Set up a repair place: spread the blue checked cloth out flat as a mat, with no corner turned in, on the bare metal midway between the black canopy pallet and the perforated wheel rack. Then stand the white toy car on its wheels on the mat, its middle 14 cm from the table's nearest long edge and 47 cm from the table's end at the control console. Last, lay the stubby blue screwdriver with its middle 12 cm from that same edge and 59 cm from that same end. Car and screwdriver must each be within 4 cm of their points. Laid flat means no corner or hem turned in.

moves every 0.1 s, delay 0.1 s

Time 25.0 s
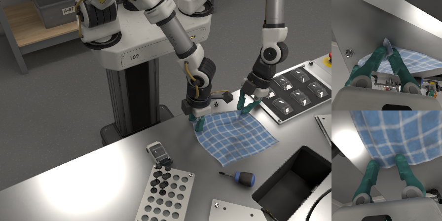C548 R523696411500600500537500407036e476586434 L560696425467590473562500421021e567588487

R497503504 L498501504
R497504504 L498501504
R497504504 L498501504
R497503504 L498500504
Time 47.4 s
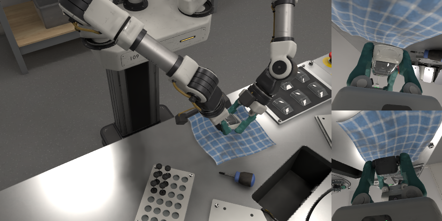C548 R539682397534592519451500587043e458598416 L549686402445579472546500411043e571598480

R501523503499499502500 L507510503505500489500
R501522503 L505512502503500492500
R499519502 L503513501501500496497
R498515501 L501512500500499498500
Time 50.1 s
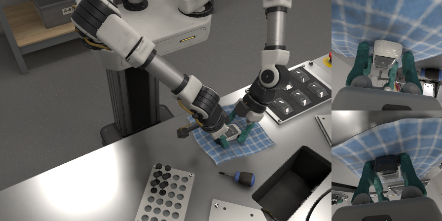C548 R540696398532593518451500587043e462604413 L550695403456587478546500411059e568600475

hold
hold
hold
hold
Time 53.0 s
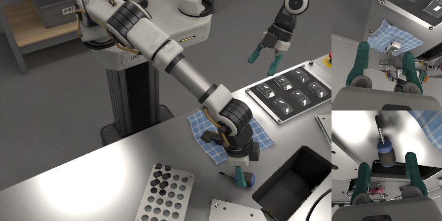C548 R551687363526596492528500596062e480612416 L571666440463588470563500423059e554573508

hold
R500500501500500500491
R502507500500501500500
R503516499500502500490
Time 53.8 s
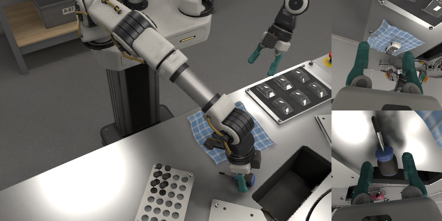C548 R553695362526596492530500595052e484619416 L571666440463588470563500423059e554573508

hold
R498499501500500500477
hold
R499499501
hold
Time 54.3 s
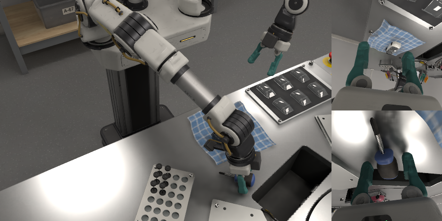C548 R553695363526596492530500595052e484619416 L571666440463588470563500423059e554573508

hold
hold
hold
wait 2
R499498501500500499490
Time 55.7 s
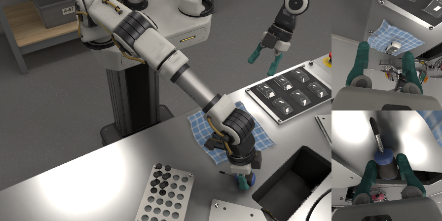C548 R553692362526596492530500595033e483618416 L571666440463588470563500423059e554573508

R499473502
R499476501
R499483500
R499492501
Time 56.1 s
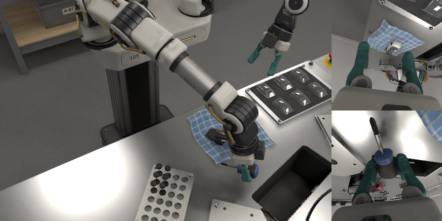C548 R553684363526596492530500595033e482613417 L571666440463588470563500423059e554573508

R499497501
hold
hold
R491498505500504500500
R483497511500509500500
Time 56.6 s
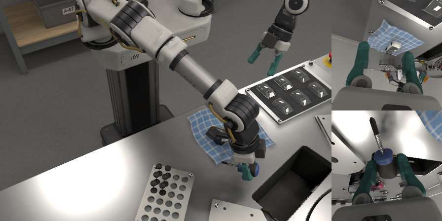C548 R552683363526596491532500595033e481611418 L571666440463588470563500423059e554573508

R473496517500514500500
R467496522500517500500
R464497523500519500500
R464497523501519501500
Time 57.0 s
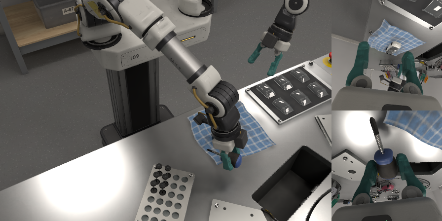C548 R540682371524596484554501584033e474594424 L571666440463588470563500423059e554573508

R464497524501519501500
R464500524501519500500
R468507521501517500500
R474515517501514501500
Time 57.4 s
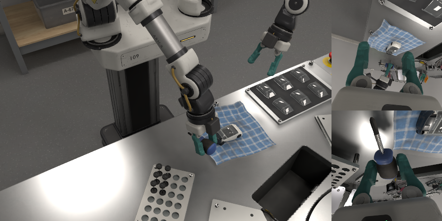C548 R525682381519596479575500566033e469583433 L571666440463588470563500423059e554573508

R484524511500508501500
R492529506
R496523502
R498514501
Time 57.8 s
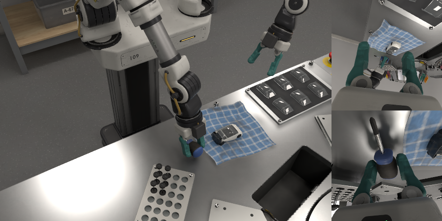C548 R521693384517596478579500561033e473586432 L571666440463588470563500423059e554573508

R499506502500500500500
hold
R499499501
hold
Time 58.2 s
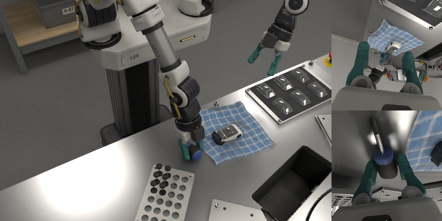C548 R520695384517596478579500561033e474586431 L571666440463588470563500423059e554573508

R499499500500500500514
hold
hold
hold
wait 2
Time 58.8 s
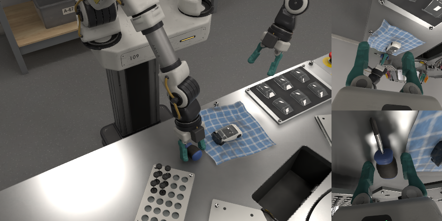C548 R520695384517596478579500561047e474586431 L571666440463588470563500423059e554573508

R499498501
R499488502
R497475502
R492462504
R485454506
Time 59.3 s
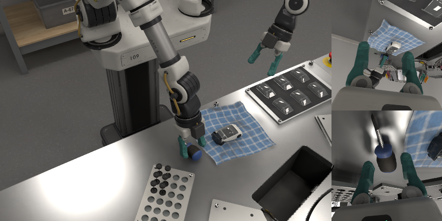C548 R520688384517596478579500561047e469581436 L571666440463588470563500423059e554573508

R472458507
R461465508
R455472509
R454476508
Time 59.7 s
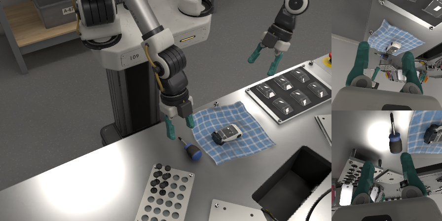C548 R507671387517596477579500561047e457571448 L571666440463588470563500423059e554573508

R463481507
R475487505
R487494503
R495498501
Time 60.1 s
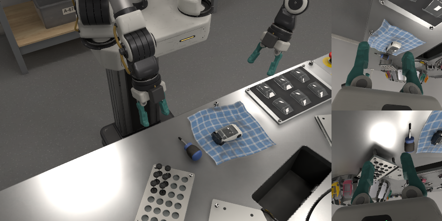C548 R493664390517596477579500561047e453568457 L571666440463588470563500423059e555573508

hold
hold
hold
hold
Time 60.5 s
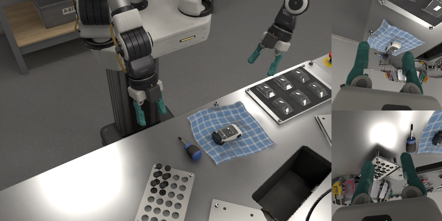C548 R493664390517596478579500561047e453568457 L571666440463588470563500423059e554573508

hold
hold
hold
hold
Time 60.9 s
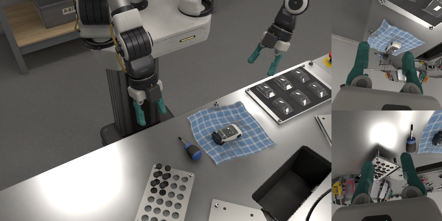C548 R493664390517596478579500561047e453568457 L571666440463588470563500423059e554573508

hold
hold
hold
hold
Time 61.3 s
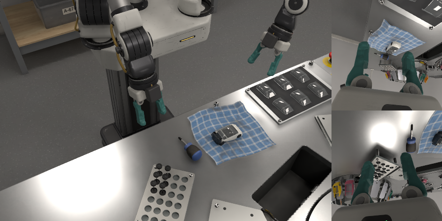C548 R493664390517596478579500561047e453568457 L571666440463588470563500423059e554573508

done
